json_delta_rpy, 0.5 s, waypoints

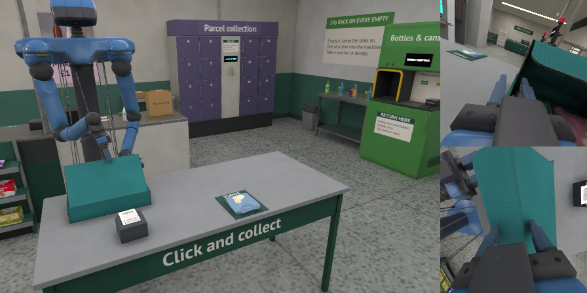R 428 36 235, 15 20 -97, 99 -2 15, 66. L 410 197 145, 98 21 4, 20 -97 13, 32. Base. Camera 2018 -93 830, -84 43 -34, 46 89 -1

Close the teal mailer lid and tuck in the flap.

{"right": {"position": {"x": -0.2, "y": 0.1, "z": -0.2}, "rotation": {"roll": 0.0, "pitch": 0.1, "yaw": 0.0}, "grip": 0.70}, "left": {"position": {"x": -10.5, "y": 38.1, "z": 15.8}, "rotation": {"roll": 8.3, "pitch": 9.7, "yaw": 10.4}, "grip": 0.37}, "base": {"forward": 0.0, "left": -0.1, "turn_left": 0.0}}
